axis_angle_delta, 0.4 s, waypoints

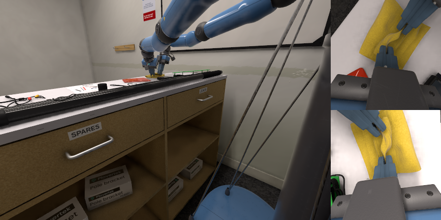R 756 -243 927, 7 31 -95, 100 -7 6, 3. L 755 -171 927, 34 -51 -79, -89 -45 -10, 3. Camera -39 567 1041, 64 -69 -34, -74 -67 -2

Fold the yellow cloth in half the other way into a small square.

right position: -1.4 -0.3 -0.8; rotation: -0.23 0.97 0.00 1.9; gripper: 0.0
left position: -0.7 0.1 -0.5; rotation: -0.23 0.94 0.24 2.0; gripper: 0.0
